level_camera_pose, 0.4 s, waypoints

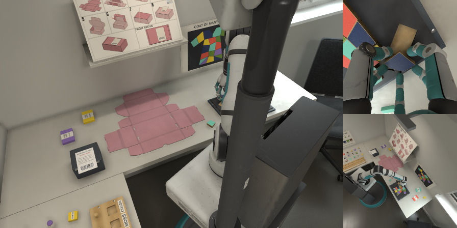R 253 856 1043, 0 100 0, -30 0 95, 54, tips 0 -35 147, 34 -11 147, 21 28 146, -21 28 146, -33 -11 147. Base. Camera 1688, -4 68 73, 100 6 0
R563714511500600500470500595054t500500500i500500500m500500500r500500500l500500500 B500500500

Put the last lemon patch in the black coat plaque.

R563713511514599500474504596054i500499500r500499500
